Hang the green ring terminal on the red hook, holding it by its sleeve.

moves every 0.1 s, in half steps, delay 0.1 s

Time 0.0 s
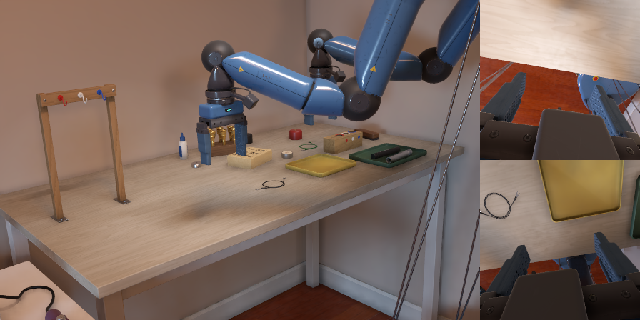C516 R555583639500600500576500565094e629542616 L485583546500600500576500565094e561549536

hold
B501500503
B502500512
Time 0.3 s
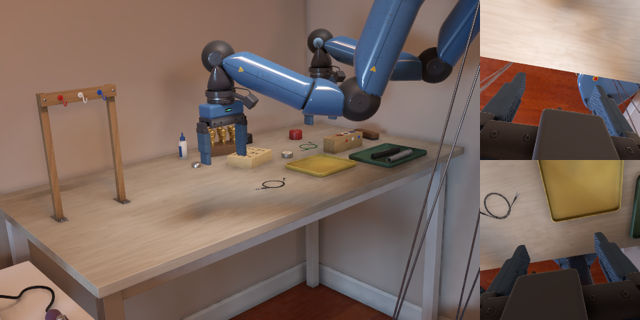C516 R554583639500600500576500565094e629542616 L485583546500600500576500565094e561549536

L500500500 B503500525
B505500537
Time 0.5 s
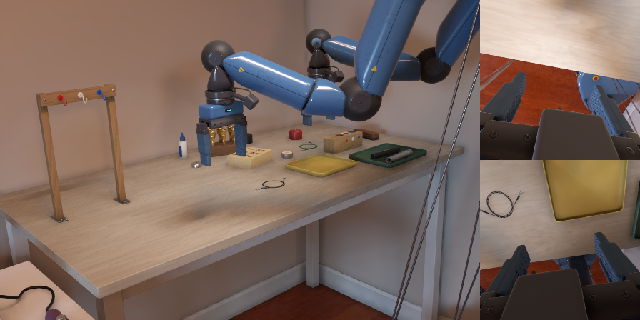C516 R552583637500600500575500567094e628542616 L485583542500600500575500567094e561549535

B507501547
B509501556
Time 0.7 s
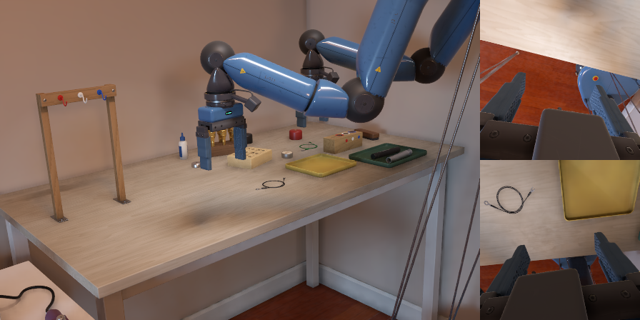C516 R546583632500600500570500571094e623542616 L486583533500600500570500571094e561549532

B510501564
B510500570
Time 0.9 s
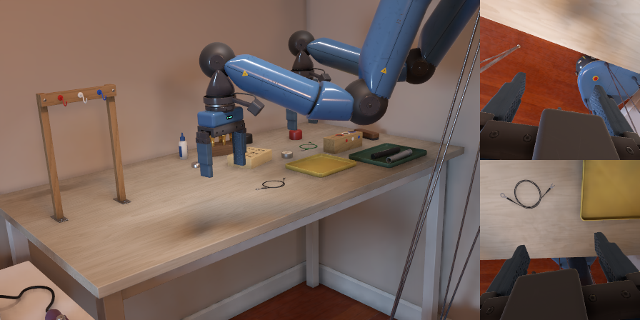C516 R537583624500600500563500577094e617542615 L486583520500600500563500577094e562549526

B511501573
R503498499 B511501575
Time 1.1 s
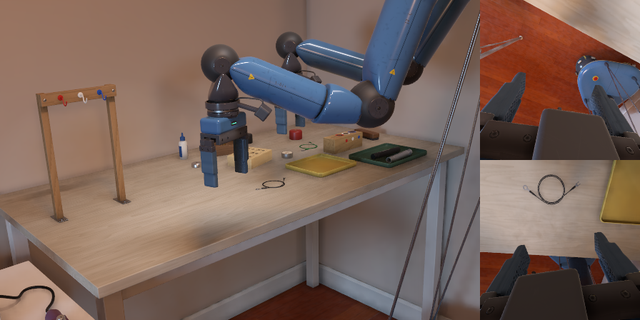C516 R528583613500600500554500584094e608542613 L489583504500600500554500584094e563549519

B511501575
B510501572
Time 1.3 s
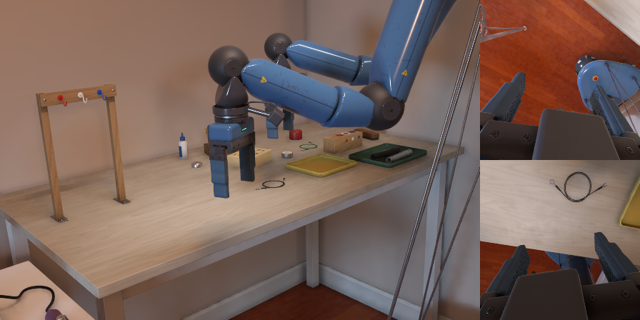C516 R520583601500600500544500590094e600542611 L494583488500600500544500590094e566549511

B510501567
B509500560
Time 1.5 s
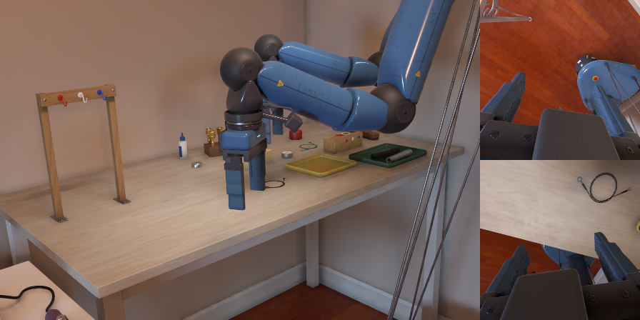C516 R514583589500600500534500594094e592542607 L500583474500600500534500594094e570549505

B508500552
B506500542
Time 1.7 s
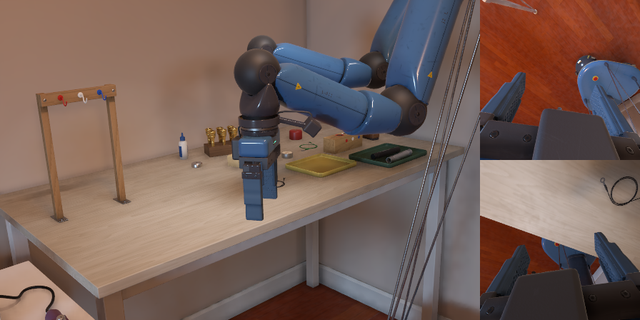C516 R510583578500600500526500597094e585542603 L507583463500600500526500597094e573549499

B504500531
B503500519
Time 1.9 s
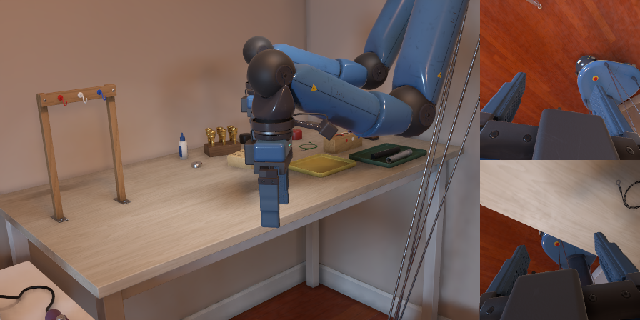C516 R508583571500600500520500598094e581542600 L511583456500600500520500598094e576549496

hold
hold
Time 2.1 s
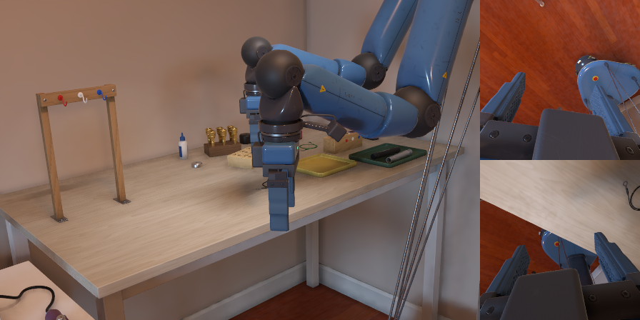C516 R507583569500600500517500598094e579542599 L513583453500600500517500598094e577549494

hold
hold
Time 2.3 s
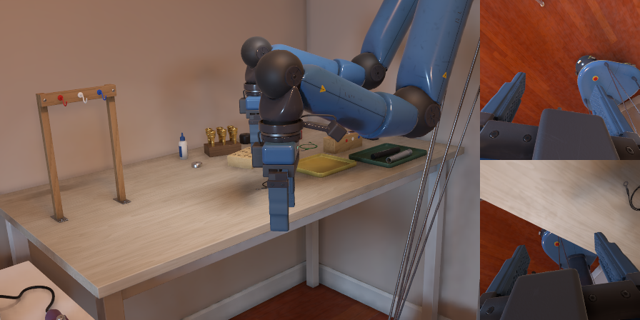C516 R507583569500600500518500598094e579542599 L513583453500600500517500598094e577549494

hold
hold
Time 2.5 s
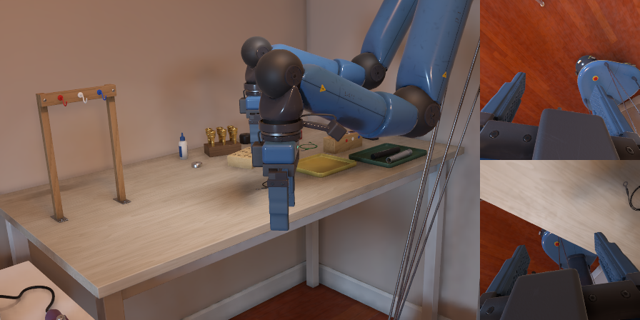C516 R507583569500600500518500598094e579542599 L513583453500600500518500598094e577549494

R508500523500510500460 L515500513497500505500
R514500547500520500460 L531500527494500510500
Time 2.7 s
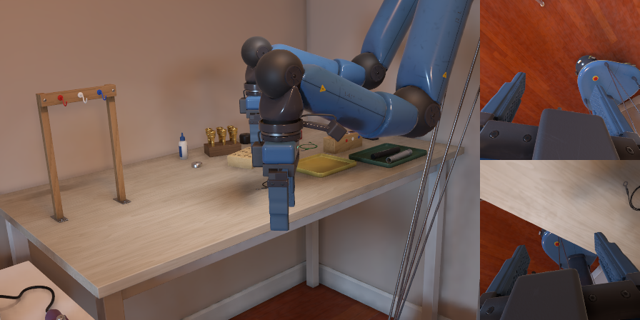C516 R507583569500600500519500598094e579542599 L514583453499600500518500598094e577549494

R522498575499530506460 L543498538493500512500
R527498594497538510460 L545496542494500510500
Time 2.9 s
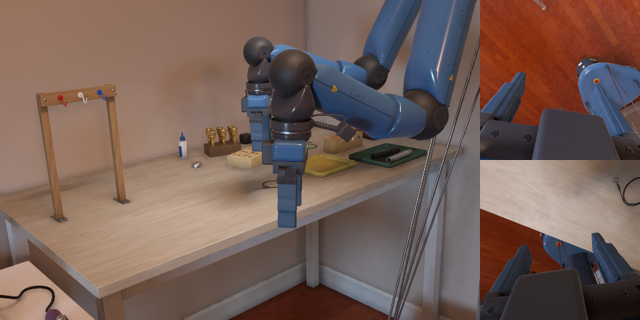C516 R509583576499600500528500596080e581544601 L518584457495600497517504598094e583551498

R532500608497544510460 L537498535496500507500
R531500615500548509460 L524500523498500503500
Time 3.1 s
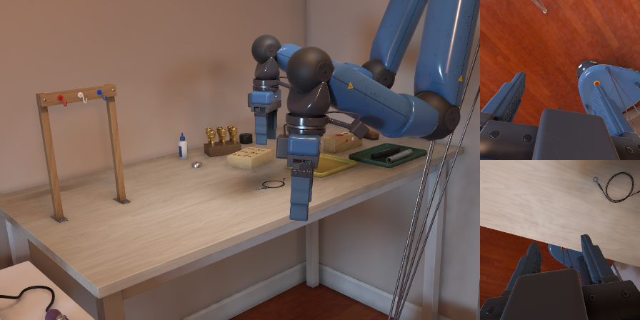C516 R512583587495600499543503590054e587547606 L523583462491600495517506598094e590553502

R531500615501548505462 L511502509
R531500615501548505500
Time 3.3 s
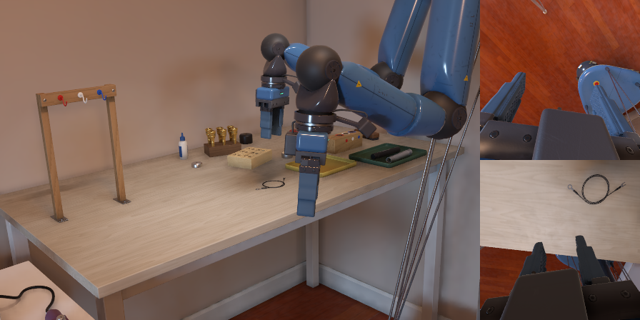C516 R516583600492600499559505581037e594550611 L525583464490599494517507598094e594554505

R532500617502548504500
R535500619503548502500
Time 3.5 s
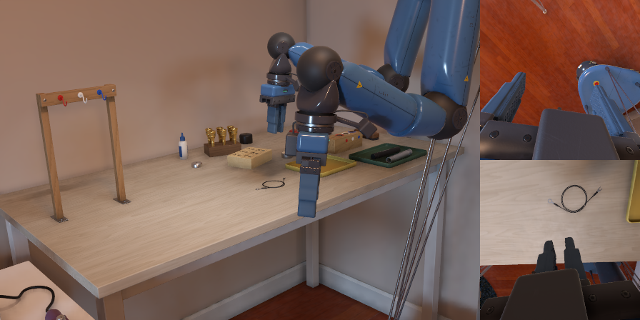C516 R519583613490599501572507569016e599552615 L525583464490599494517507598094e594554505

R535500619503550502500
R535500619502550501500
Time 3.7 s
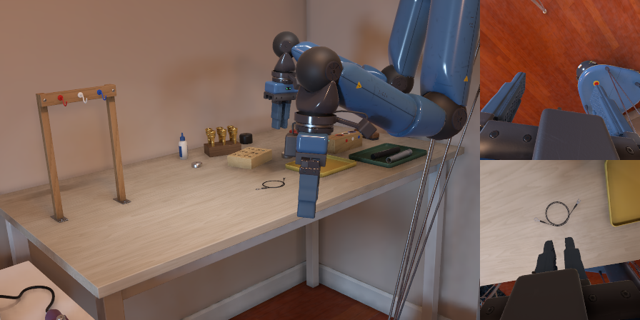C516 R523583626490599504584507554016e603553617 L525583463490599495517507598094e594554505

R535500619503548499500 L500498500
R534500618505548499500
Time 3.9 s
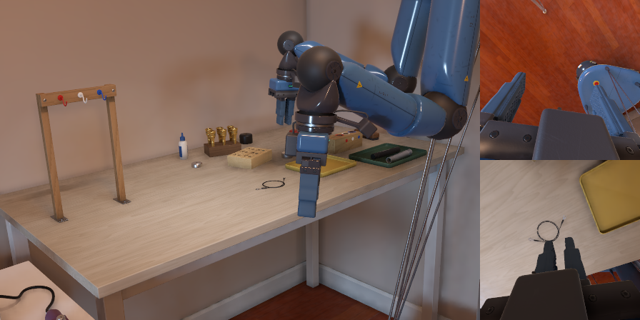C516 R527583640490599506593507537016e606553619 L525583464490599495517507598094e594554505

R534500618505548499500
R535500619504548498500
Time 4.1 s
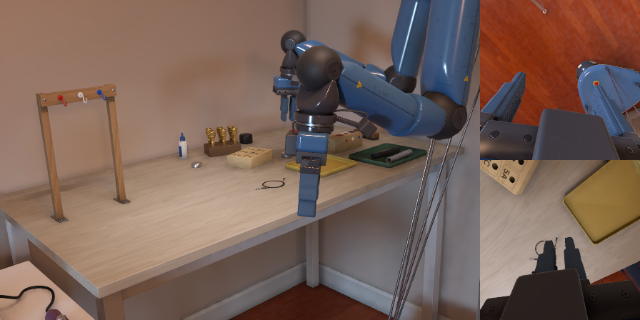C516 R531583653492599509598506519016e606553621 L525583464490599495517507598094e594554505

R535500619504550498500
R537500620503550495500
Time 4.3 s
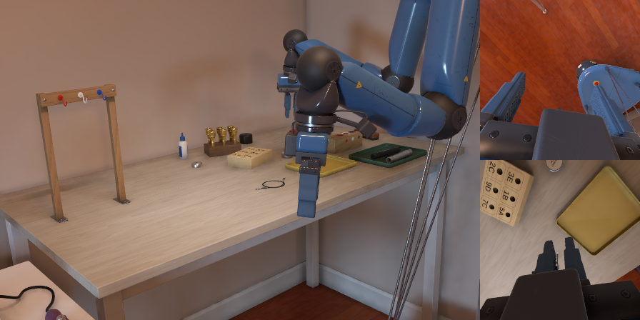C516 R535583666494599511600506501016e605553624 L525583463490599495517507598094e594554505

R537500620503548495500
R536500618501550494500
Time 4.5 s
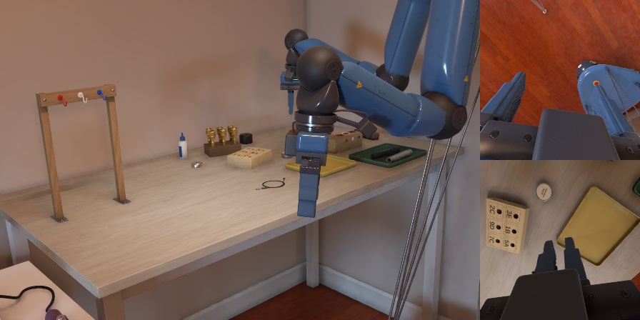C516 R540583679498599512598504482016e603552628 L525583464490599495517507598094e594554505

R536504615498552492500
R537512613496552491500
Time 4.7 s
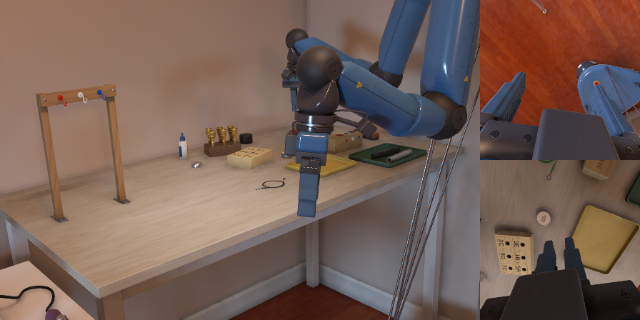C516 R544583692503599511593502463016e600550633 L525583464490599495517507598094e594554505

R535534608498556492500
R530556596501556494500
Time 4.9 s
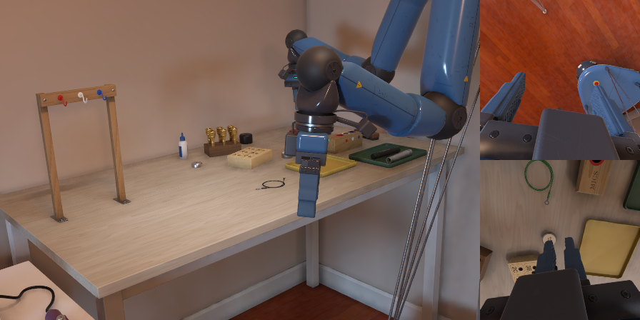C516 R548586704508599508583498445016e597547641 L525583464490599495517507598094e594554505

R522580575505552496500
R514594552507546500500
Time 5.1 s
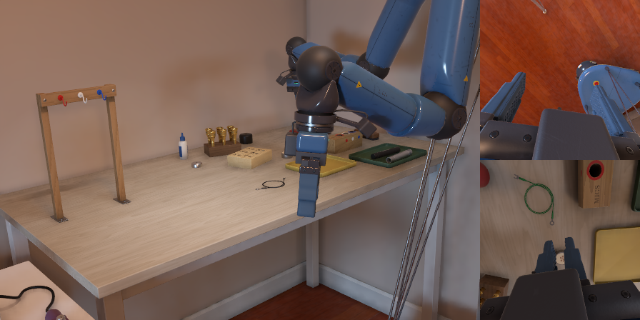C516 R551593714512599506569496428016e595545647 L525583464490599495517507598094e594554505

R507590527507534500500
R501574510506524501500
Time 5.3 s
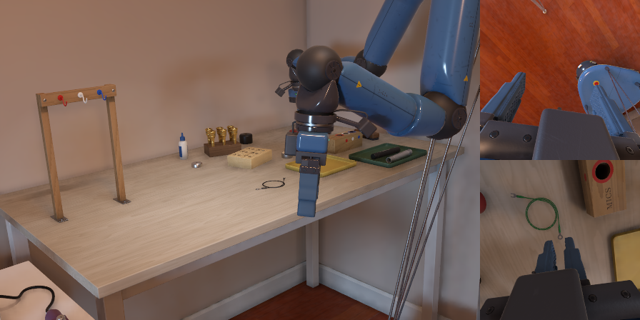C516 R552604718513599506557497418016e594543651 L525583464490599495517507598094e594554505

R499554502506516501500
R499534502503510502500
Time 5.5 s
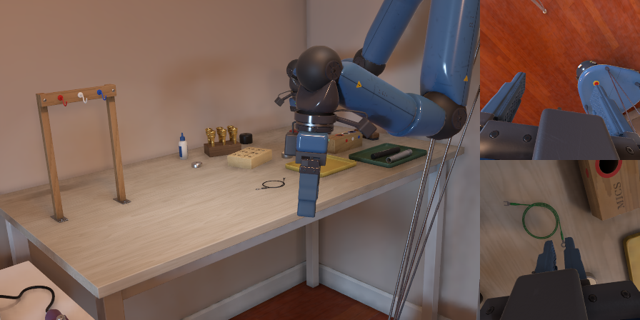C516 R553612719514599507550499413016e593542652 L525583464491599495517507598094e594554505

R497516501
R500504500
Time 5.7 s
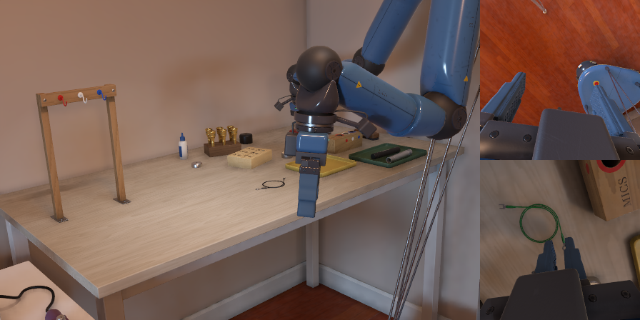C516 R553615719514599507547500412016e593542653 L525583464491599495517507598094e594554505

hold
L500500500
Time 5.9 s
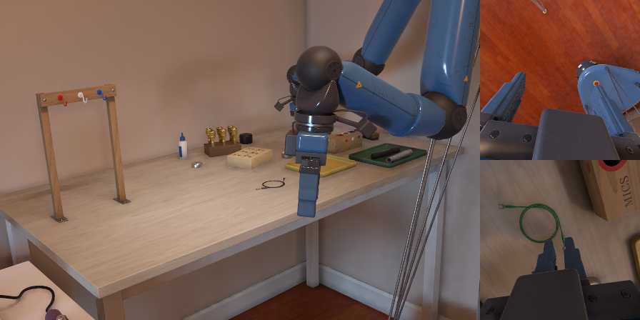C516 R553615719513599507547500412016e593542653 L525583464491599495517507598094e594554505

R500502500
R501510498500498500500
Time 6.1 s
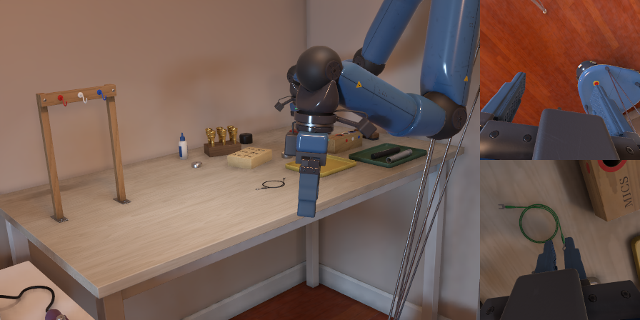C516 R553615719513599507547500412016e593542653 L525583464491599495517507598094e594554505

R505520499500496500500
R507530500500496500500
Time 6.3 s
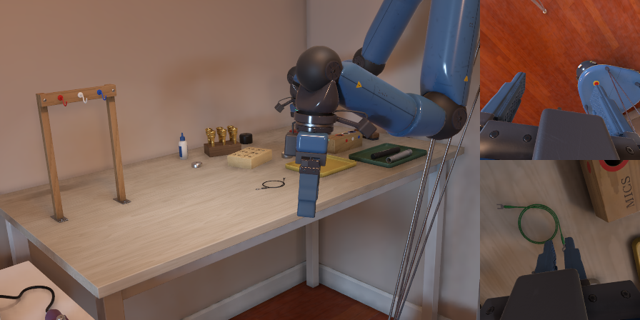C516 R553617719513599508548500412016e593542653 L525583464491599495517507598094e594554505

R507532500500496500500
R505528499500496500500
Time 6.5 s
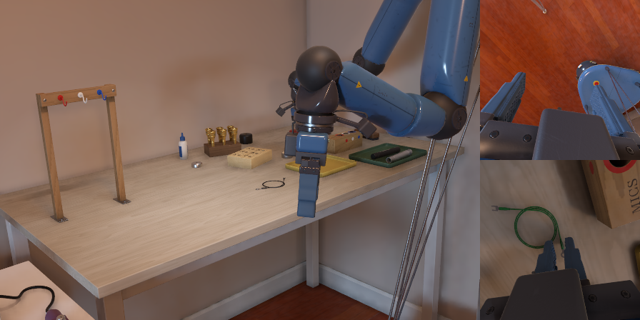C516 R554620719513599508549500413016e593542653 L525583464491599495517507598094e594554505

R503522499
R500516500
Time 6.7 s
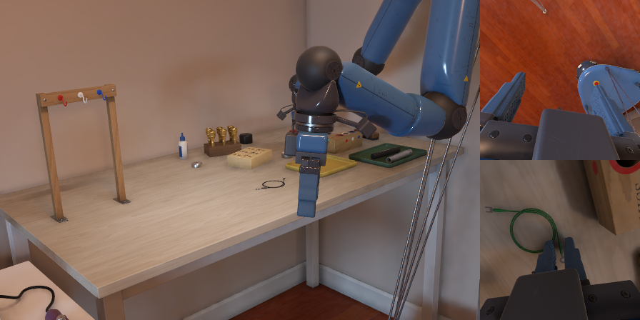C516 R554623719513599508551500414016e593541653 L525583464491599495517507598094e594554505

R500510500
hold
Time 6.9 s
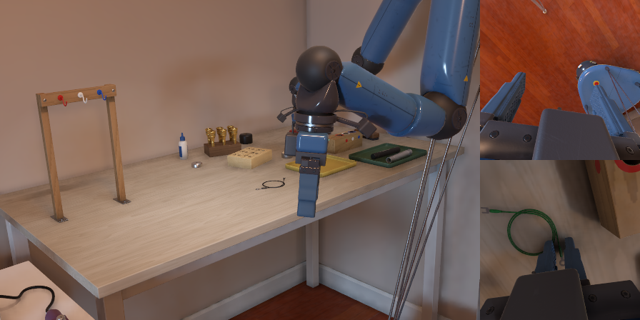C516 R554625719513599508551500414016e592541654 L525583464491599495517507598094e594554505

hold
R500500500500500500484
hold
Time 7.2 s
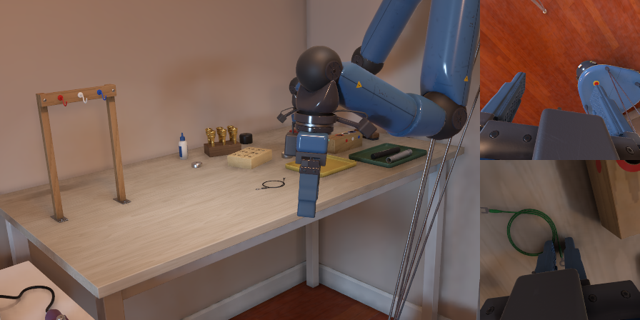C516 R554625719513599508551500414016e592541654 L525583464490599495517507598094e594554505

hold
hold
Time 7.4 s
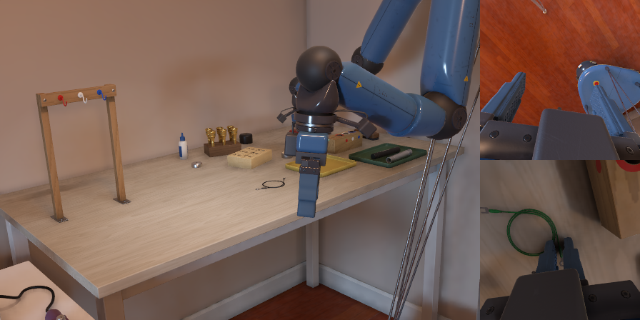C516 R554625719513599508551500414006e592541654 L525583464490599495517507598094e594554505

hold
hold
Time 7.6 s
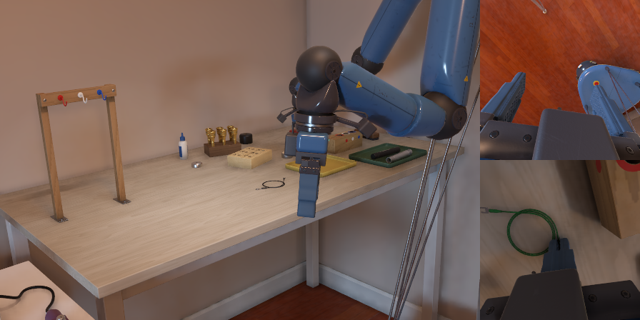C516 R554625719513599508551500414003e592541654 L525583464491599495517507598094e594554505

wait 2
R501486498
R501470498
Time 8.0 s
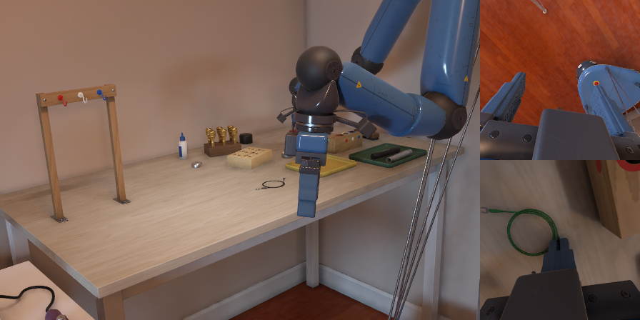C516 R554625719513599508551500414003e592541654 L525583464491599495517507598094e594554505

R500446500500496500500
R498424499500488500500
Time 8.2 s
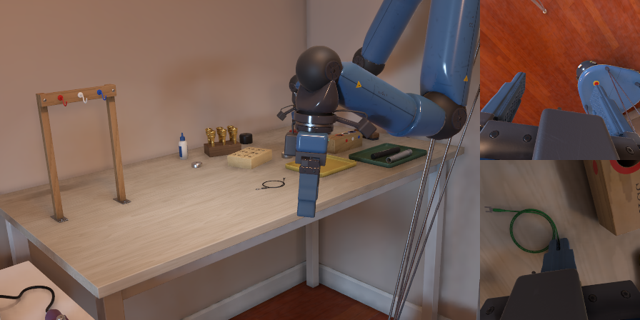C516 R554622719513599508551500414003e593542653 L525583464491599495517507598094e594554505

R496402495502472501500
R493384492502456501500
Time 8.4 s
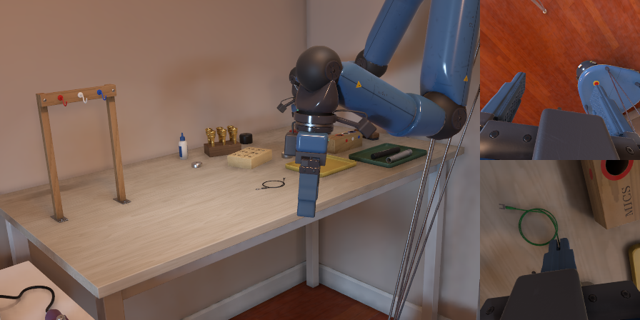C516 R554614719512599509554501416003e595543651 L525583464491599494517507598094e594554505

R490376490504446500500
R490376490504442500500
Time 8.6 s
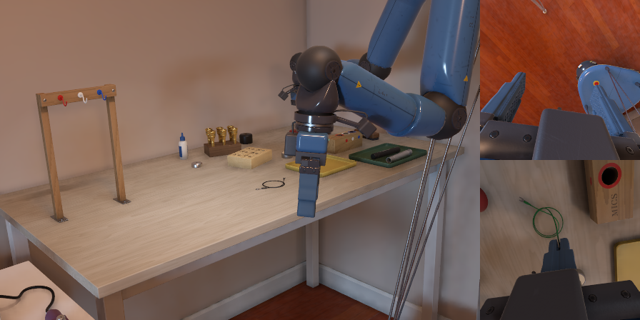C516 R553601718510599512567502426003e596545648 L525583464491599494517507598094e594554505

R489376487507442500500
R486378488512440500500
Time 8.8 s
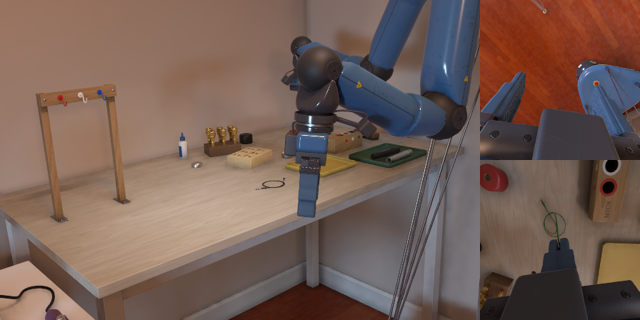C516 R552587716506599516582504443003e597546646 L525583464491599495517507598094e594554505

R481384485521436500500
R474390476530434503500
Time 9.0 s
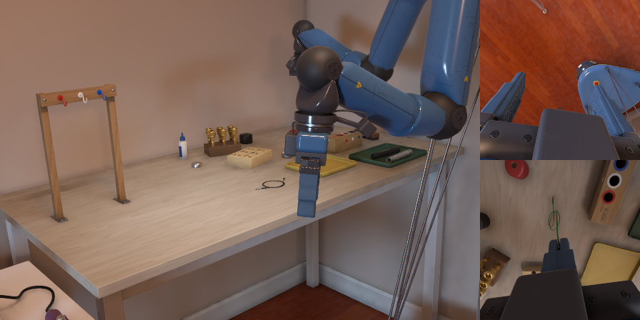C516 R551573715502598522593507463003e597546645 L525583464491599494517507598094e594554505

R466400462534432501500
R461412452532432496500
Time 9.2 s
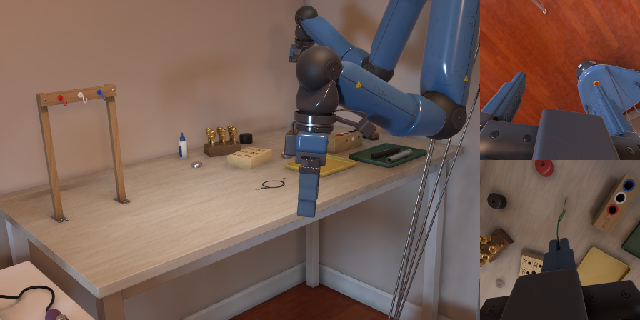C516 R548561713493595532599511488003e597547643 L525583464491599494517507598094e594554505

R455426442531432490500
R449438432531432486500
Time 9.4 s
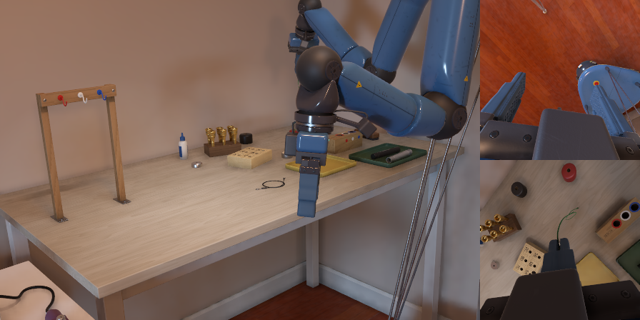C516 R544551707485590541598509515003e597548639 L525583464491599495517507598094e594554505

R443452422530432480500
R441464413529432477500
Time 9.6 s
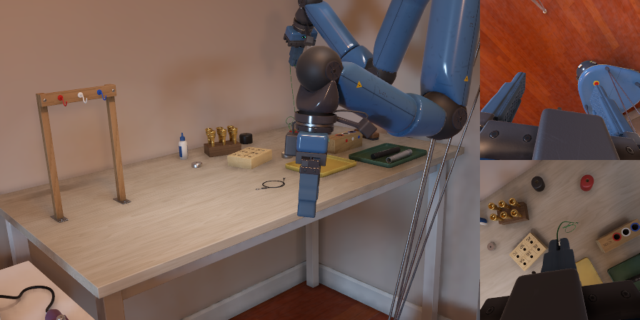C516 R538544700478586547591501541003e596549636 L525583464491599494517507598094e594554505

R439474405528434475500
R435482401526436471500
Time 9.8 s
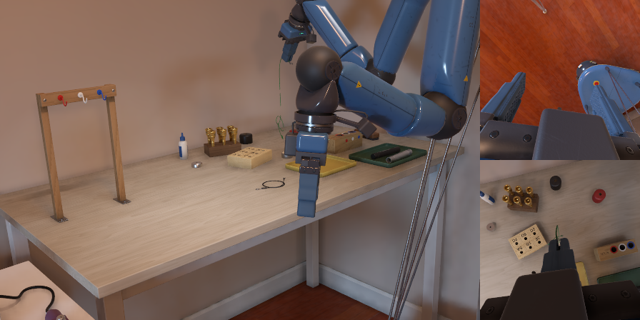C516 R532540690473582550577487563003e595549632 L525583464491599494517507598094e594554505

R434488398527438469500
R435494396528440468500
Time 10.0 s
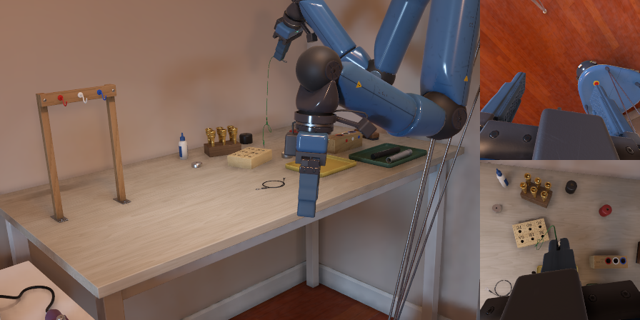C516 R525538679469580551557472577003e593549628 L525583464491599494517507598094e594554505

R433496395529440466500
R433496395528442463500
